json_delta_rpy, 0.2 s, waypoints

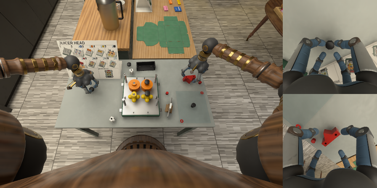R 660 -388 90, 0 0 -100, 99 11 0, 104, tips 0 -62 179, 61 0 179, 0 62 179, -62 0 179. L 568 394 51, 0 0 -100, -17 99 0, 48, tips 0 34 179, 34 0 179, 0 -33 178, -34 0 179. Base. Head 0 64. Camera 99 0 897, 44 0 -90, 0 -100 0

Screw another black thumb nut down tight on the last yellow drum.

{"right": {"position": {"x": 0.1, "y": 0.3, "z": 0.1}, "thumb": {"thumb_x": 0.0, "thumb_y": 0.6, "thumb_z": -0.1}, "index": {"index_x": 0.6, "index_y": 0.0, "index_z": 0.0}, "middle": {"middle_x": 0.0, "middle_y": 0.2, "middle_z": 0.0}, "ring": {"ring_x": -0.1, "ring_y": 0.0, "ring_z": 0.0}}, "left": {"position": {"x": 0.0, "y": -0.9, "z": -21.8}, "rotation": {"roll": 0.0, "pitch": -0.1, "yaw": 0.0}, "thumb": {"thumb_x": 0.0, "thumb_y": 0.1, "thumb_z": 0.0}, "index": {"index_x": 0.0, "index_y": 0.2, "index_z": 0.0}, "middle": {"middle_x": 0.1, "middle_y": -0.1, "middle_z": 0.0}, "ring": {"ring_x": -0.1, "ring_y": 0.0, "ring_z": 0.0}}}
